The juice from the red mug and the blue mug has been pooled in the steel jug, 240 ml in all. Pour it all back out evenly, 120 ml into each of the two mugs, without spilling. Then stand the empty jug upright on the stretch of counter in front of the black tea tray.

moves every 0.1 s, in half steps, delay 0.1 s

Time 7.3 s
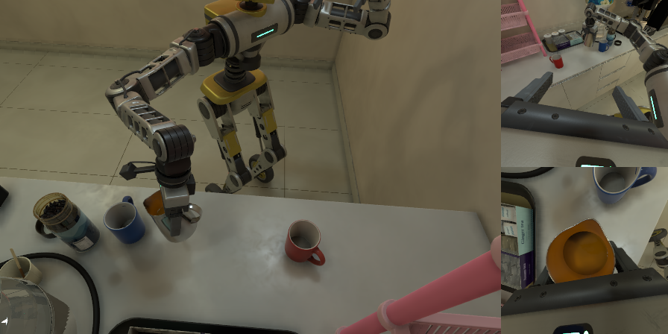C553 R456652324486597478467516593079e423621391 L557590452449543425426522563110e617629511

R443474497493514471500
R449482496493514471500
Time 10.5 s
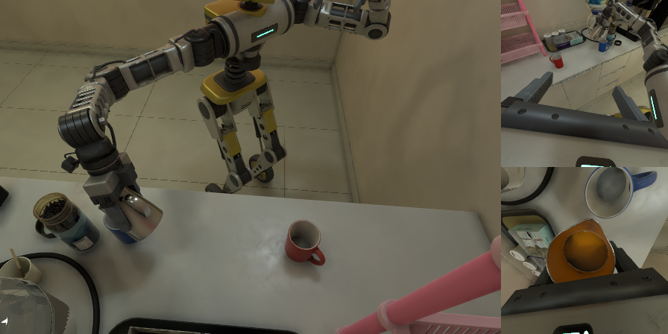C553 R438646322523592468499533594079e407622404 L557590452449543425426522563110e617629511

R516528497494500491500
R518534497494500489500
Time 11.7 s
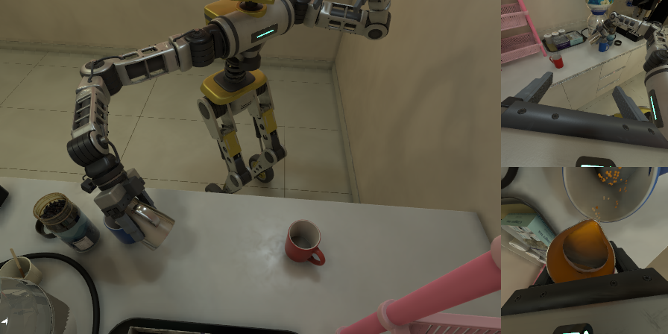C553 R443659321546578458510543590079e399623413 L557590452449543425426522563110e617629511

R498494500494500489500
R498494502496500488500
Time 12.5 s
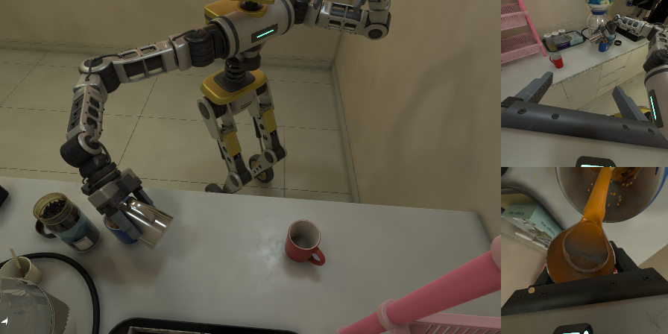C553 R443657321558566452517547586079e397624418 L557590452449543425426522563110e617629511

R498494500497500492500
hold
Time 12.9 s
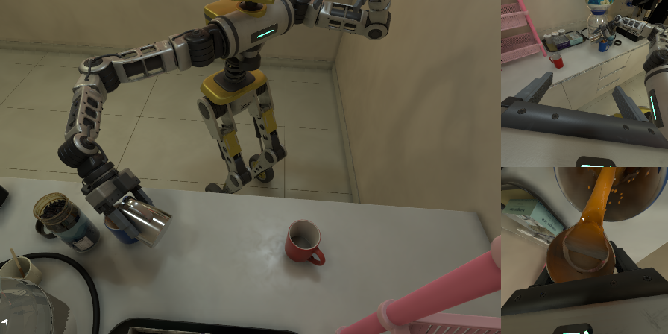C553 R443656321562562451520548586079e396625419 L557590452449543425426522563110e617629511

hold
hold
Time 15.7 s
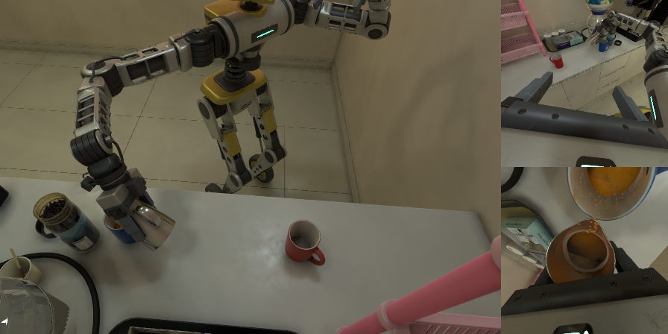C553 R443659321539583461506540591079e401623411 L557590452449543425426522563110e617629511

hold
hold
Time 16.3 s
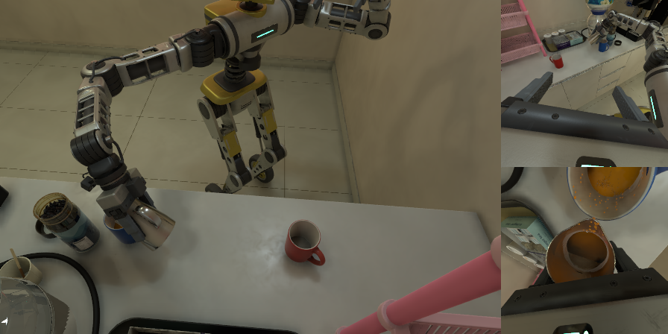C553 R443659321539583461506540591079e401623411 L557590452449543425426522563110e617629511

hold
hold
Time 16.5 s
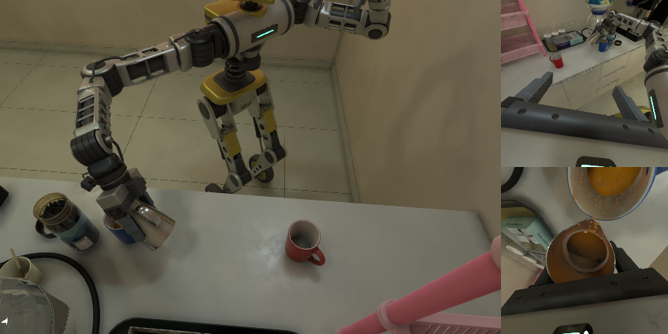C553 R443659321539583461506540591079e401623411 L557590452449543425426522563110e617629511

hold
hold
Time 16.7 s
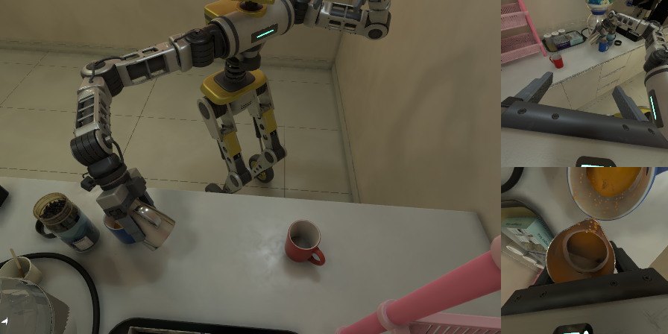C553 R443659321539583461506540591079e401623411 L557590452449543425426522563110e617629511

hold
hold
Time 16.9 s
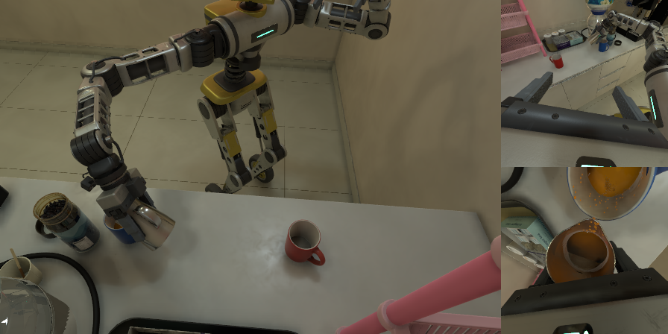C553 R443659321539583461506540591079e401623411 L557590452449543425426522563110e617629511

hold
R507484503500498500500
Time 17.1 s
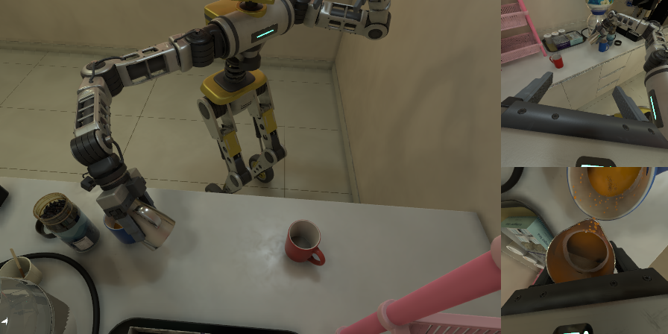C553 R443659321539583461506540591079e401623411 L557590452449543425426522563110e617629511

R519472503500494502500
R541464503499488504500
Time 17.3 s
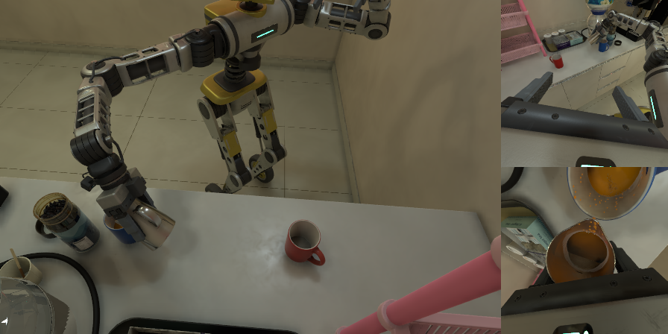C553 R443658321539583461505540591079e401623411 L557590452449543425426522563110e617629511

R561466504499484504500
R584470505501482504500
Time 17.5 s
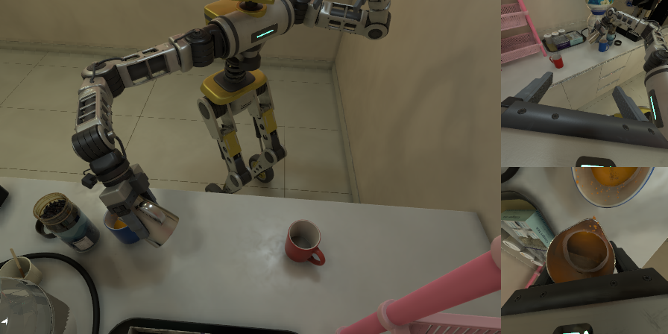C553 R447654321539584463501540592079e403623409 L557590452450543425426522563110e617629511

R600472506501484504500
R610476506501484504500
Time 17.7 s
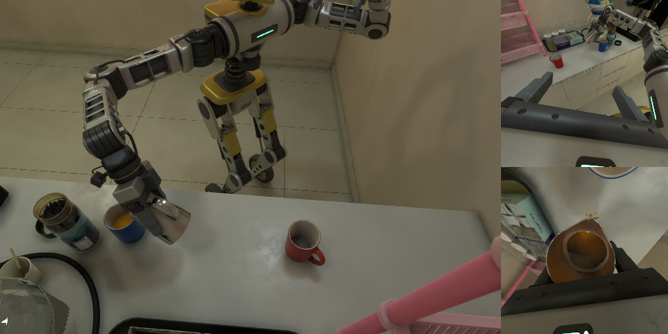C553 R456651322540585466494540592079e406623405 L557590452450543425426522563110e617629511

R610480506499484504500e551494455
R610484506499486504500e556490459
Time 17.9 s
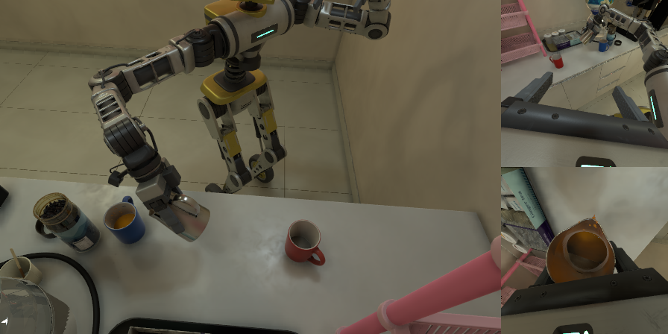C553 R468648322541586468488539591079e411623400 L557590452450543425426522563110e617629511

R610488506501488504500e558490460
R608490507501488504500e563490461
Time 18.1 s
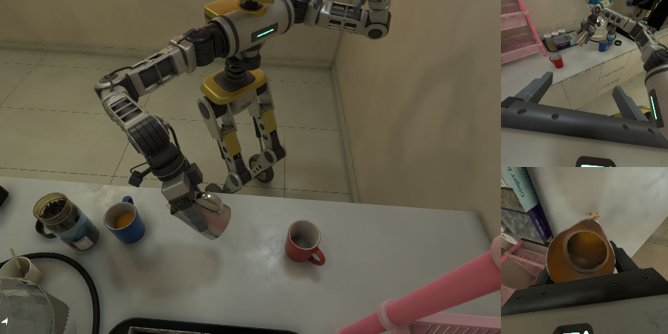C553 R480647323541586470482539590079e417622395 L557590452450543425426522563110e617629511

R608490507500486502500
R610492506500486502500
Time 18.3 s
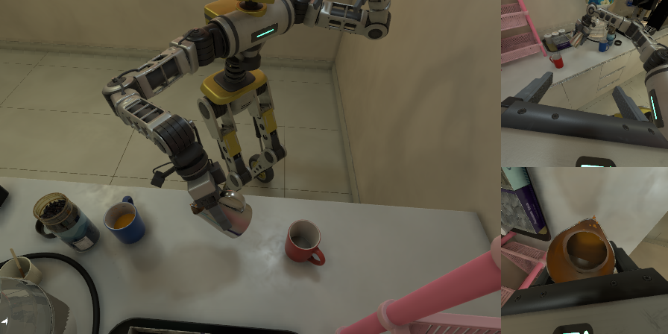C553 R491646324541587473478539590079e424620391 L557590452450543425426522563110e617629511

R610492506498488502500
R610494506499488504500
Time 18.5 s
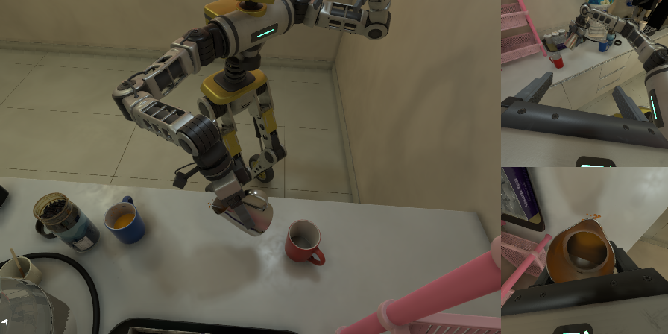C553 R503645324541588475472538588079e432620387 L557590452450543425426522563110e617629511

R610494506501488504500
R610496506501486504500
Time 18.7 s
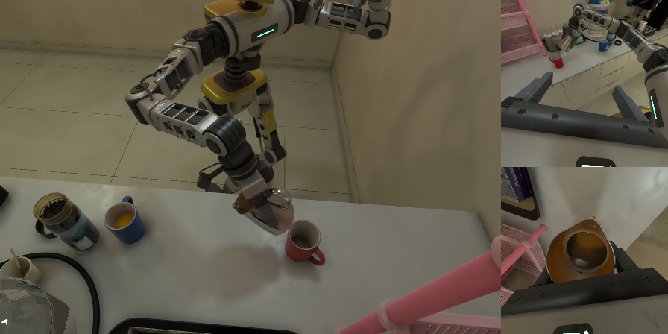C553 R515645325541588476468538587079e441619383 L557590452450543425426522563110e617629511

R608498507499484504500
R605500507499484504500
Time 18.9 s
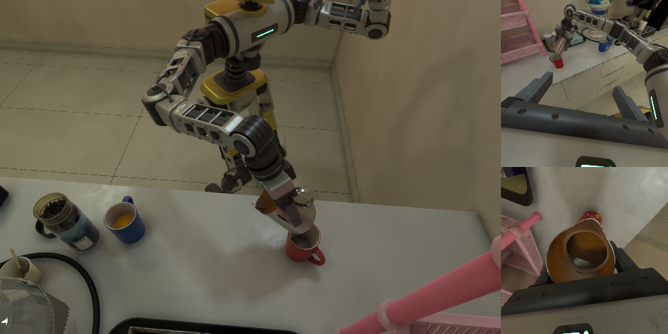C553 R527645325540589479463537585079e452617381 L557590452450543425426522563110e617629511

R598500506499484504500
R582500507501482504500
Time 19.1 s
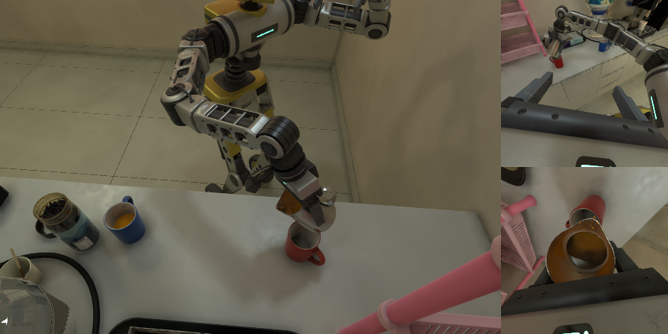C553 R539645326540590482457536583079e464616381 L557590452450543425426522563110e617629511

R562500506501482504500
R537500502498486502500
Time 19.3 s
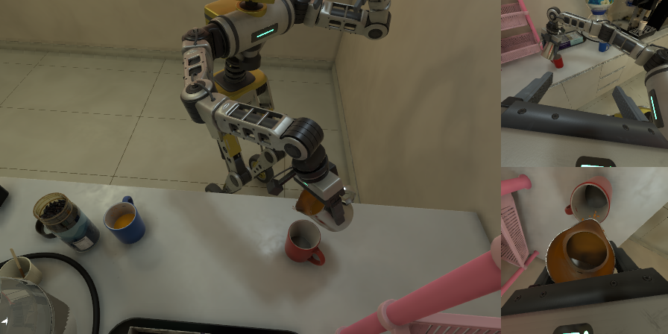C553 R548646327539591485451535580079e475615383 L557590452450543425426522563110e617629511

R516500501498490502500
hold
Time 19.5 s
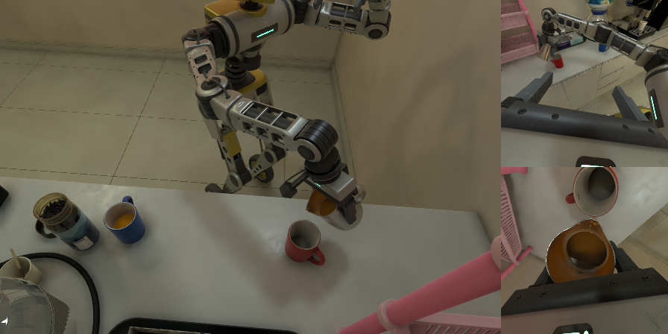C553 R553646327539591487446534577079e482613384 L557590452450543425426522563110e617629511

hold
R500498500
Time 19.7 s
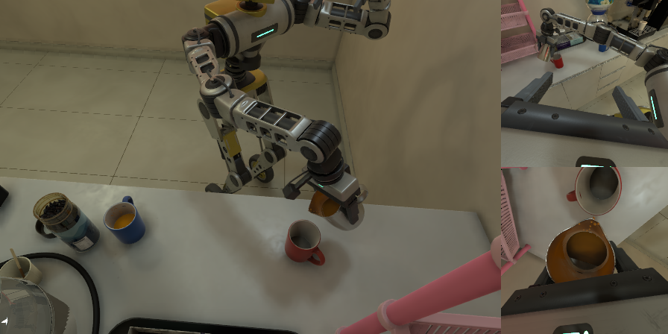C553 R553646327538591487444534576079e484613385 L557590452450543425426522563110e617629511

hold
hold
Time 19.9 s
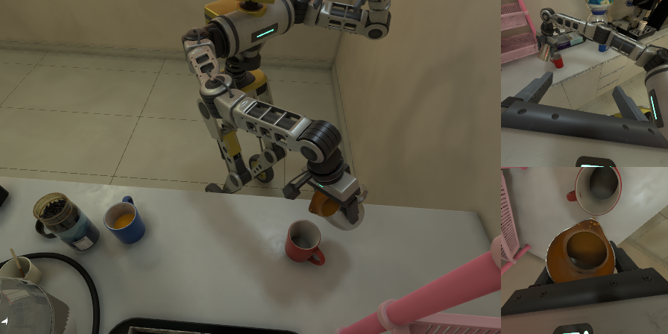C553 R553646327538591487444534576079e484613385 L557590452449543425426522563110e617629511

R508504499503500491500
R515510495503500483500
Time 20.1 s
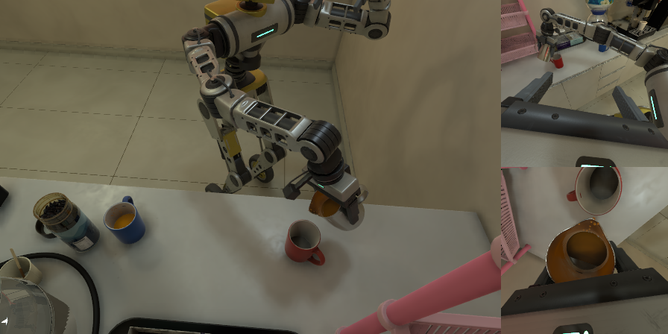C553 R553646327538591487444534576079e484613385 L557590452449543425426522563110e617629511

R521520491506500477500
R522526488507500470500
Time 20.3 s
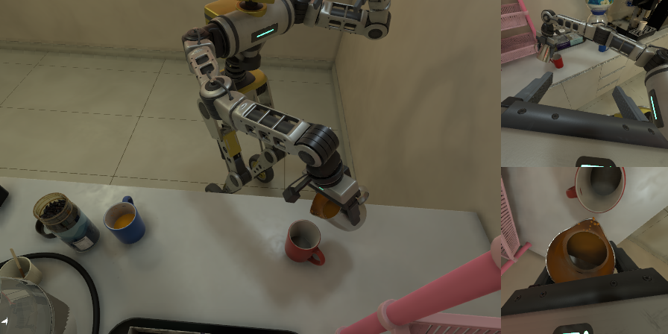C553 R555647327544589488446536576079e483615385 L557590452449543425426522563110e617629511

R519532491507500468500
R511534494507500468500
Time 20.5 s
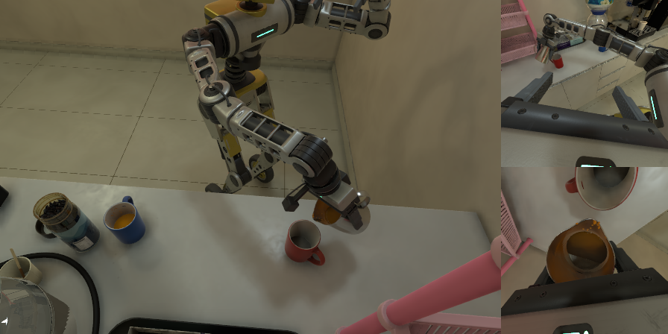C553 R558650326553585491450539577079e482618384 L557590452449543425426522563110e617629511

R506528499507500470500
R500520500506500473500
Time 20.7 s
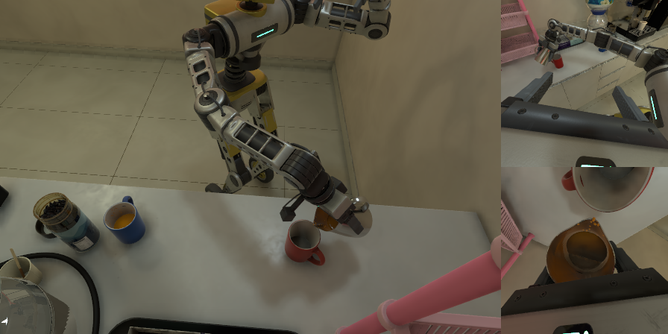C553 R559654325562578493455543578079e479623383 L557590452449543425426522563110e617629511

R498504500504500475500
R496492499504500477500
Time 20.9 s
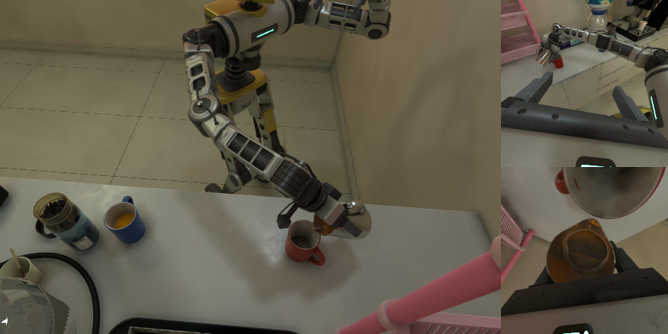C553 R560657325570571495459545579079e475628382 L557590452449543425426522563110e617629511

R498486500505500479500
R498488500505500481500
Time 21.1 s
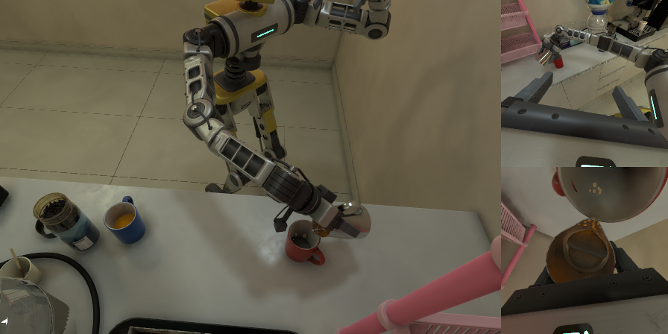C553 R559657325576565496463547580079e471630382 L557590452449543425426522563110e617629511

R496488501505500481500
R496486501505500481500
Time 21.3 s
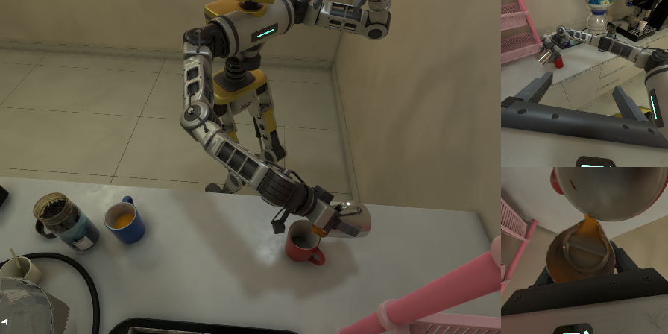C553 R559655325580560497467548581079e469632382 L557590452449543425426522563110e617629511

R494486499503500481500
R494484499505500481500
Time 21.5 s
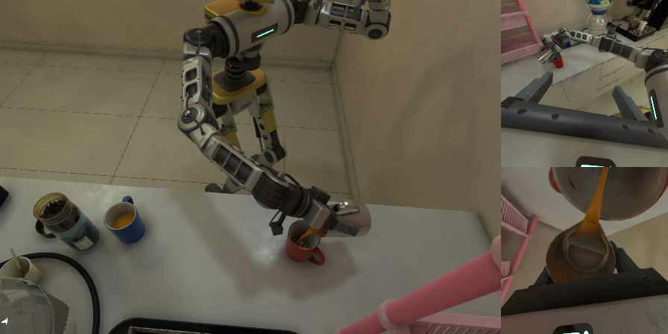C553 R559654325584554498470549582079e468634382 L557590452449543425426522563110e617629511

R494484499505500479500
R494484499504500477500
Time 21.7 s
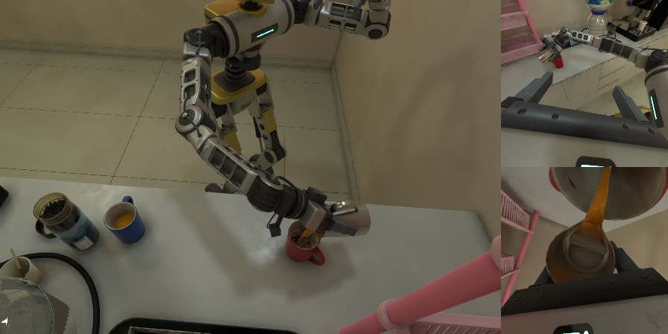C553 R558653324588548499474550583079e466636382 L557590452449543425426522563110e617629511

R492482499506500475500
R492480499506500473500
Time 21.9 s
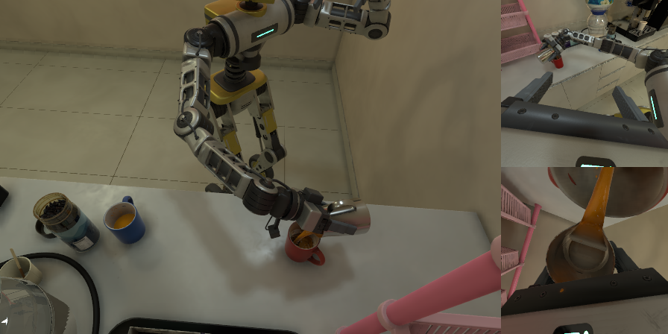C553 R557651324591540500478550583079e464638382 L557590452449543425426522563110e617629511

R489476498506500473500
R489474498506500473500
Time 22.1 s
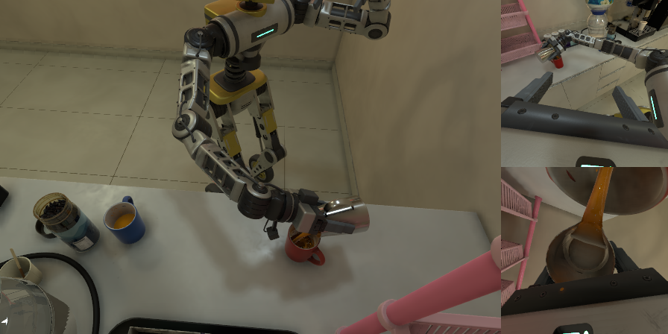C553 R556649324595531501483550585079e463640383 L557590452449543425426522563110e617629511

R488476498506500475500
R489480498506500477500
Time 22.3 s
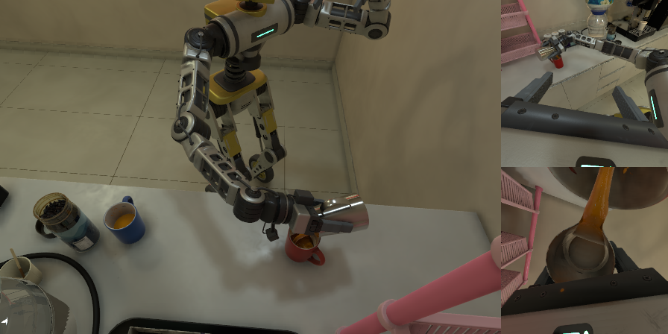C553 R555646324598521501488550586079e462643383 L557590452449543425426522563110e617629511

R491480497505500481500
R494482499504500485500
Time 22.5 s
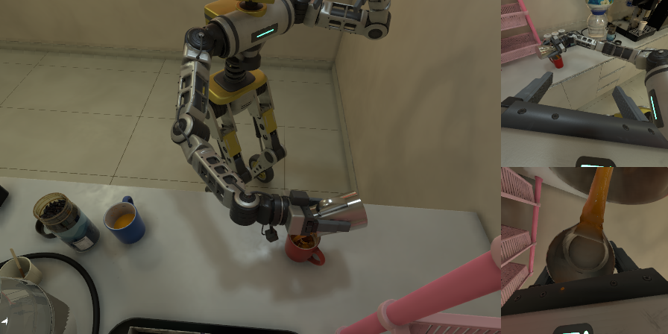C553 R554644323599513501493549587079e461645384 L557590452449543425426522563110e617629511

hold
hold
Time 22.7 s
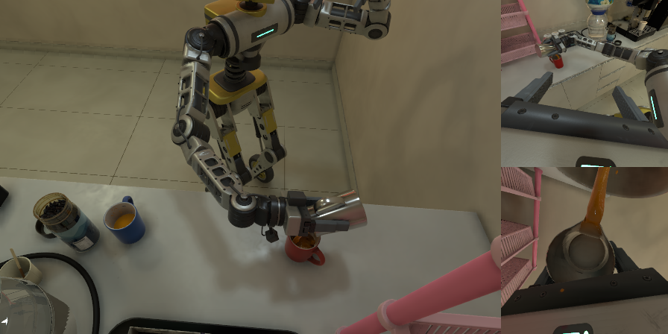C553 R553642323600507501495548588079e461646384 L557590452449543425426522563110e617629511

hold
hold
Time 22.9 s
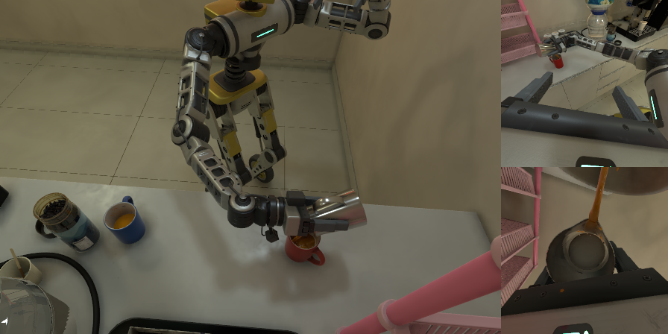C553 R553642323600506501496548588079e461646384 L557590452449543425426522563110e617629511

hold
R500498500500500498500
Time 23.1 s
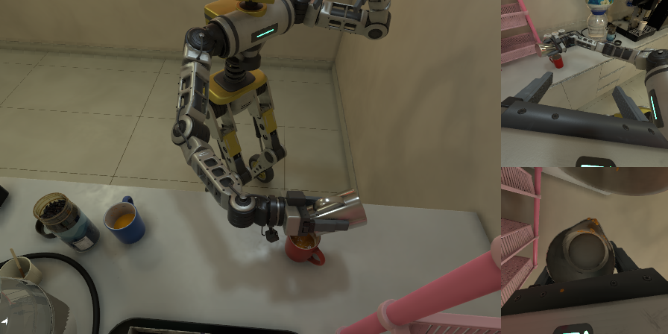C553 R553642323600506501496548588079e461646384 L557590452449543425426522563110e617629511

hold
hold
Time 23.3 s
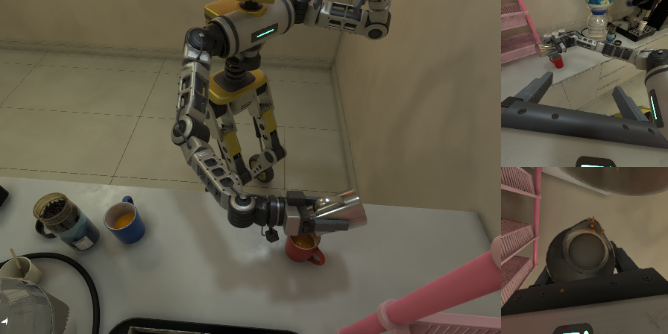C553 R553642323600506501496548588079e461646384 L557590452449543425426522563110e617629511

hold
hold
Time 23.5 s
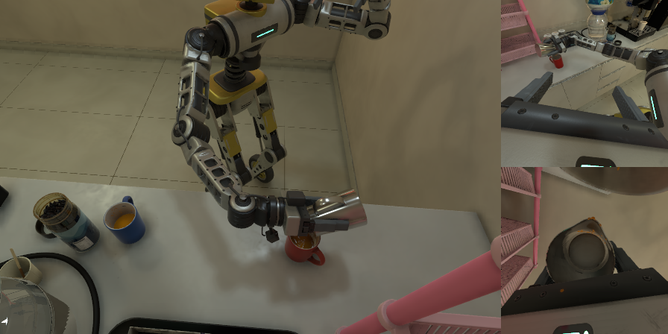C553 R553642323600505501496548588079e461646384 L557590452449543425426522563110e617629511

hold
R498496502495498509500
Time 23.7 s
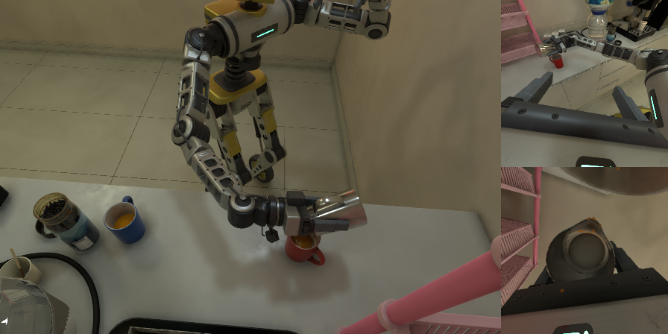C553 R553642323600506501496548588079e461646384 L557590452449543425426522563110e617629511

R494494503490494516500
R488490502485492521500
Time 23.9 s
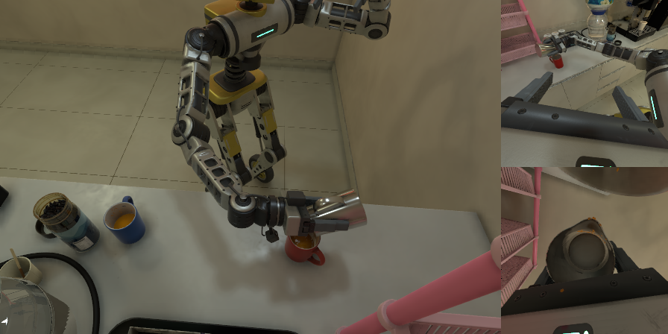C553 R553642323600508502494549587079e461645384 L557590452449543425426522563110e617629511

R480494501482492525500
R470494501480492530500
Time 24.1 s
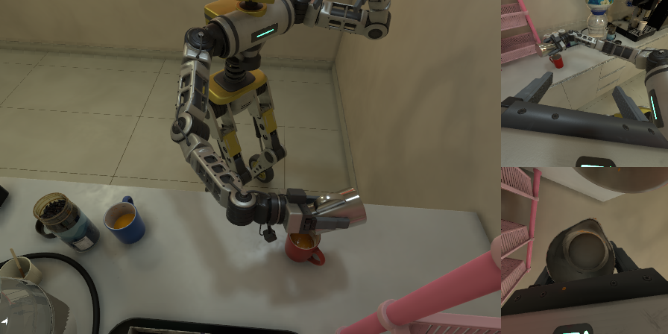C553 R552641324599516504488553584079e461642383 L557590452449543425426522563110e617629511

R462496502480492530500
R456498501480492530500
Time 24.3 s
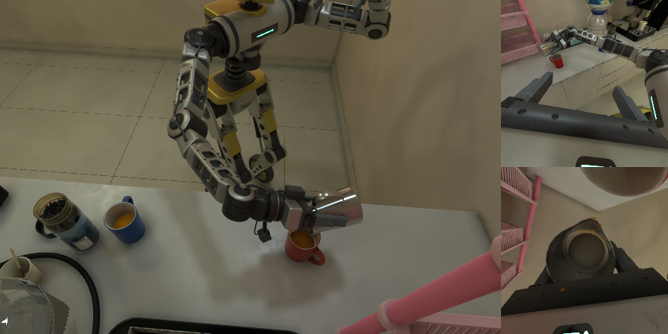C553 R549641324596527506479557580079e460638382 L557590452449543425426522563110e617629511

R450500502480490530500
R445502501480490530500
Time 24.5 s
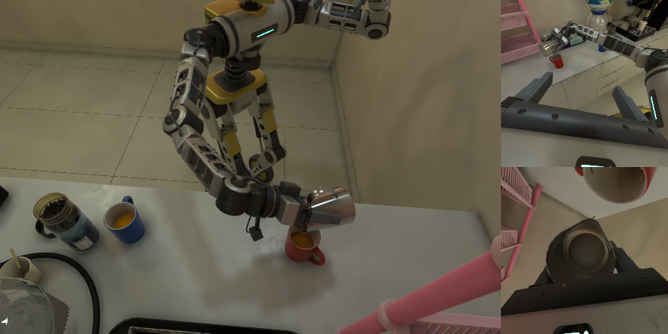C553 R544641324592538506471560575079e458634382 L557590452449543425426522563110e617629511

R441506501480492530500
R439508500481492531500
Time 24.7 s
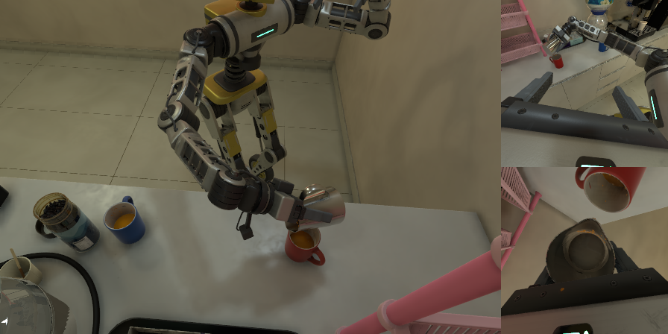C553 R538641324587548506461561569079e455631381 L557590452449543425426522563110e617629511

R437510500481490531500
R437512500480490529500
